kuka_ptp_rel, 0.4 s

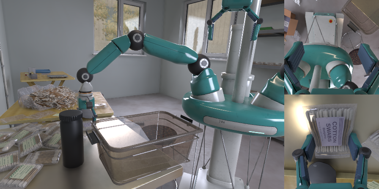R joints 55 49 68 -15 48 -99, 371 -653 12, 0 0 -100, 79 -62 0, 61. L joints -45 39 63 -14 92 47, 431 -82 399, 0 0 -100, 0 -100 0, 96. Torso joints 470. Camera 1007 -103 356, -90 -38 -23, -39 92 4

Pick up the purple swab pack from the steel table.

R: PTP_REL {A1 -0.65, A2 -0.41, A3 0.80, A4 -0.35, A5 -0.24, A6 0.92}
R: GRIP(60.0)
L: PTP_REL {A1 0.51, A2 -1.35, A3 2.81, A4 1.34, A5 -3.64, A6 -0.64}
